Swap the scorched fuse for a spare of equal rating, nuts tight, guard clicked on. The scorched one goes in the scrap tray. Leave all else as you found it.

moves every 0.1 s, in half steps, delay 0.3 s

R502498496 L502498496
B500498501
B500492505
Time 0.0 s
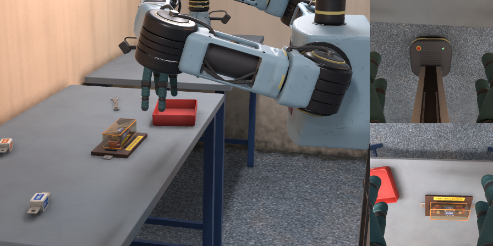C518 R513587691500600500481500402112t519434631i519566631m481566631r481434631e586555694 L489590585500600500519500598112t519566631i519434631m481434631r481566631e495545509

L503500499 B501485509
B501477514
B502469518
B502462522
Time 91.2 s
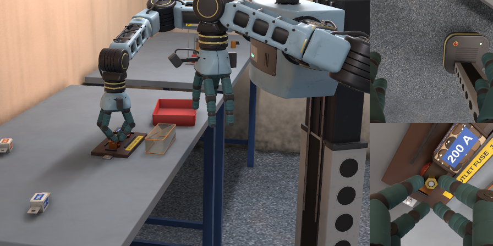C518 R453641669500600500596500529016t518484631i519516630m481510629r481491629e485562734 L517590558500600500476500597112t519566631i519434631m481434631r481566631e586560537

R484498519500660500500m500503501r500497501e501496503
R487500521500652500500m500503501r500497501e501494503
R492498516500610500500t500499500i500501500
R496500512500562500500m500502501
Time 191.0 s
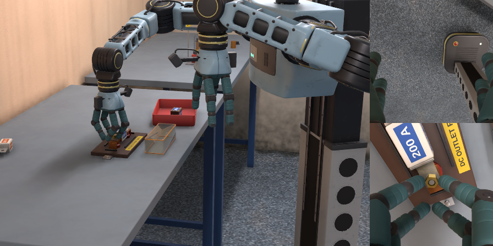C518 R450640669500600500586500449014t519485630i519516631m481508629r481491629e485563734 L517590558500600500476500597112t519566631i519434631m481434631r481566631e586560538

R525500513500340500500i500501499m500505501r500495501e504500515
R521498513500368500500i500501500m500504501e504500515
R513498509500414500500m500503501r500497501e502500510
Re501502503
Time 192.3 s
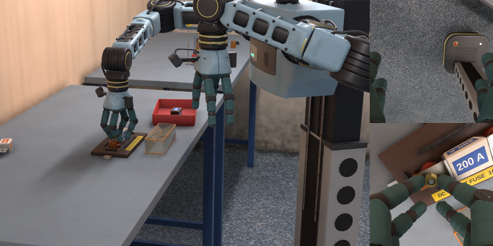C518 R456640670500600500566500575011t519486631i519513631m481513631r481487631e485563737 L517590558500600500476500597112t519566631i519434631m481434631r481566631e586560538

R485500495500610500500t500510496i500484493m500487494r500513494e495500484
R482500495500634500500t500510496i500484493e495498484
R479500498500650500500e496500487
R476500503500656500500t500510496e496500489
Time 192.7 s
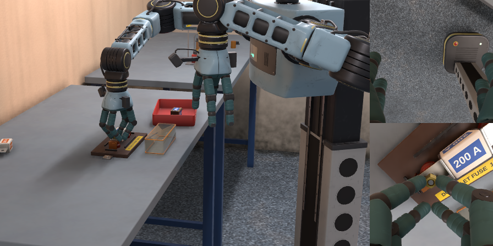C518 R455640669500600500581500559008t519487631i519512631m481506629r481493629e485564737 L517590558500600500476500597112t519566631i519434631m481434631r481566631e586560538

R478500509500660500500e498500495
R479498514500660500500e500500496
R483500521500660500500e501498503
R486500522500652500500e500498504
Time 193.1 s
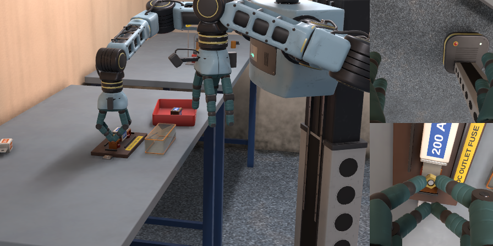C518 R452641669500600500599500485008t518488630i519512631m481505628r481494628e485563734 L517590558500600500476500597112t519566631i519434631m481434631r481566631e586560538

R491498518500610500500
R496498512500562500500
hold
hold
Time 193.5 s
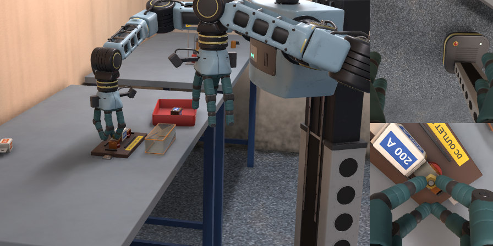C518 R448641671500600500551500414008t518488630i519512631m481505628r481494628e485563735 L517590558500600500476500597112t519566631i519434631m481434631r481566631e586560538

hold
hold
R501498503499498502500t500505498i500492497m500495498r500505498
R502498501501490503500t499500500i500501500m500499500r500499500
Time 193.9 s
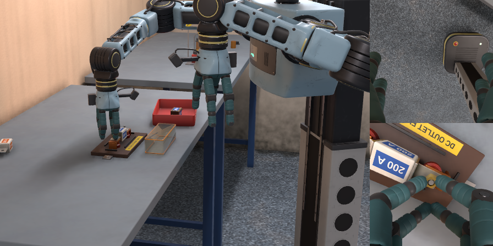C518 R448641672501600500526500403008t518488630i519512631m481505628r481494628e485563735 L517590558500600500476500597112t519566631i519434631m481434631r481566631e586560538

R504500496501456503500t500498500i500502500m500502500r500498500
R507500490500418500500t500497500i500503500m500503500r500497500
R513500487500382500500e496504489
R518500487500360500500t500498500e497502492
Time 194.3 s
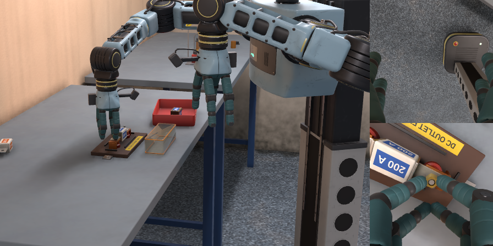C518 R448640672500600500529500404010t518487630i519514631m481506629r481492629e485563735 L517590558500600500476500597112t519566631i519434631m481434631r481566631e586560538

R522500488500348500500t501500500e497500496
R525498490500342500500t500501500e500500496
R526498497500340500500t500500501m500505501r500497501e500502504
R528498503500340500500m500506502r500495502e503500508
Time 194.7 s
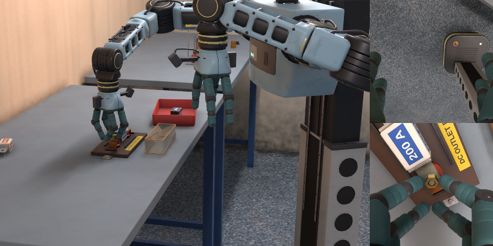C518 R449641670500600500580500441015t518485630i519516631m481508629r481490629e485563734 L517590558500600500476500597112t519566631i519434631m481434631r481566631e586560538

R525498508500340500500m500506502r500495502e503500513
R523500512500348500500t500499500m500504501e504500515
R517498511500390500500
R510500507500438500500
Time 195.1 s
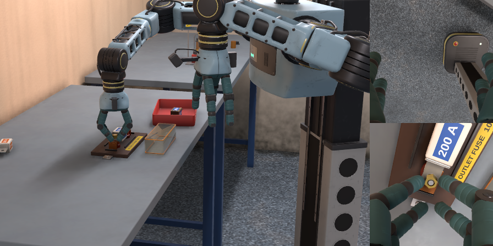C518 R453640669500600500597500525015t518484631i519516631m481512630r481487630e485563735 L517590558500600500476500597112t519566631i519434631m481434631r481566631e586560538

R504500504500474500500i500502500m500501500r500499500
hold
hold
Ri500503501
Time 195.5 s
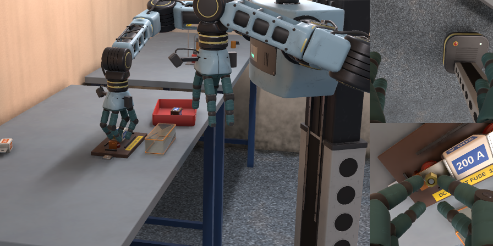C518 R456640670500600500567500574015t518484631i519515631m481515631r481485631e485563737 L517590558500600500476500597112t519566631i519434631m481434631r481566631e586560538

hold
Rt500505500i500497501m500496501r500504501
R502500505
R502500505500506500500t500505500i500496500m500496500r500505500
R501500503500514500500t500502499i500497499m500497499r500503499
R497500501500534500500t500506497i500491496m500492496r500508496
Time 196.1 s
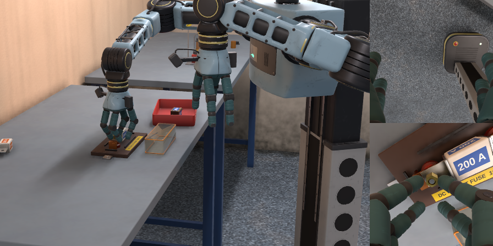C518 R456640670500600500565500576014t518485631i519515631m481515631r481485631e485563737 L517590558500600500476500597112t519566631i519434631m481434631r481566631e586560538

R493500496500562500500t500510495i500486494m500487494r500513494
R488500496500594500500t500508496i500490495m500492496r500508496e495502488
R482498495499624502500t500506498i500492497m500498499r500502499e496500485
R479498498499644502500t500507497i500491496m500496498r500504498e498496486
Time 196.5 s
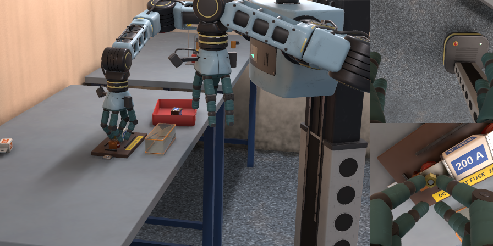C518 R456640670500600500571500571009t518487631i519512631m481510630r481490630e485563737 L517590558500600500476500597112t519566631i519434631m481434631r481566631e586560538

R477498502499654502500t501508497i500489495m500495497r500505497e496498485
R477498506500658500500t501509496i500487494m500493496r500507496e498500490
R478498513500660500500t501510496i500486494m500492496r500508496e500498496
R482498518500660500500e500498500
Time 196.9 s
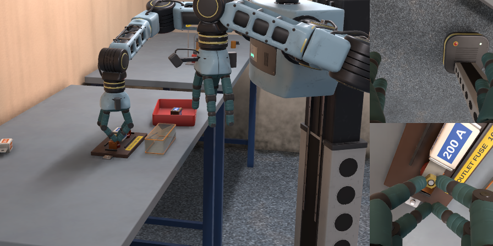C518 R453641669500600500598500518009t518488631i519512631m481507629r481494629e485563735 L517590558500600500476500597112t519566631i519434631m481434631r481566631e586560538

R485498521499660502500e502494505
R489498521499634502500i500485493
R495498515499588502500
hold
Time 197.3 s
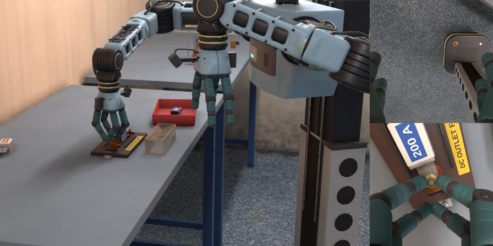C518 R449641670500600500576500435008t519488630i519512631m481506628r481494628e485563734 L517590558500600500476500597112t519566631i519434631m481434631r481566631e586560538

hold
Rt500507498i500487495m500494498r500506498
Rt500504499i500492497m500499500r500501500
Rt500502499i500495498m500501500r500499500
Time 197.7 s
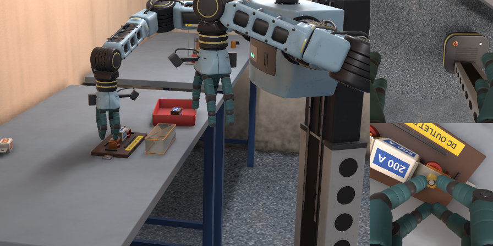C518 R448641672499600500527500404008t519488630i519512631m481506628r481494628e485563735 L517590558500600500476500597112t519566631i519434631m481434631r481566631e586560538

R503498504500498500500t500501499i500498499m500500499r500500499
R502498501500490500500t500499500i500501500m500500499r500500499
R504498496501458498500t500497500i500502500m500502500r500498500
R507500490500422500500
R513500487500386500500t500498500e498506490
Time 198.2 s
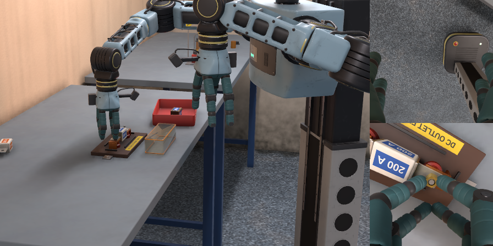C518 R448641672499600500526500403010t519487630i519514631m481508628r481493628e485563735 L517590558500600500476500597112t519566631i519434631m481434631r481566631e586560538

R516498486500362500500e499502493
R522498488500348500500t500501500e498502495
R524498492500342500500e500502500
R526498497500342500500t500501500m500502500r500498500e500502504
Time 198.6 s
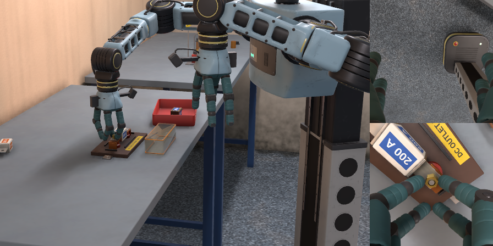C518 R449641670500600500565500424015t519485631i519515631m481509628r481491628e485563735 L517590559500600500476500597112t519566631i519434631m481434631r481566631e586560538

R526500502500340500500t500499500i500501500m500504501r500495501e503502508
R525500508500340500500m500505502r500495502e503500513
R524500510500348500500e503500513
R518498509500390500500m500502501e504496511
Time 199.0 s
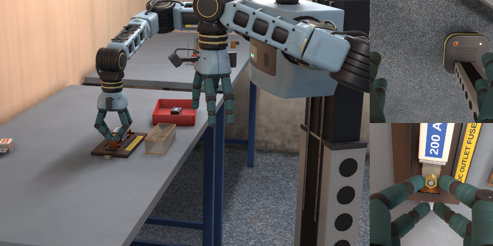C518 R452640669500600500600500501014t519486631i519515631m481510628r481490629e485563735 L517590558500600500476500597112t519566631i519434631m481434631r481566631e586560538

R510498507500438500500t500499500m500502501r500498501e501502507
hold
hold
R503500504i500502501
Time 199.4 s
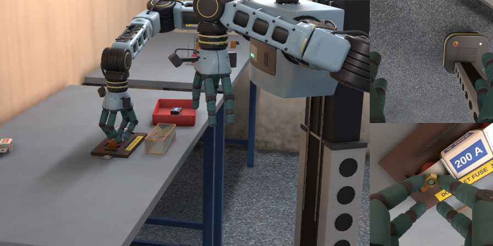C518 R455640669500600500572500569015t519484631i519515631m481514630r481486630e485563737 L517590558500600500476500597112t519566631i519434631m481434631r481566631e586560538

hold
Rt500504500i500497500m500496500r500504500
Ri500496500
R501502503500506500500m500496500r500505500
R499500502500512500500t499500500i500499500m500499500r500501500
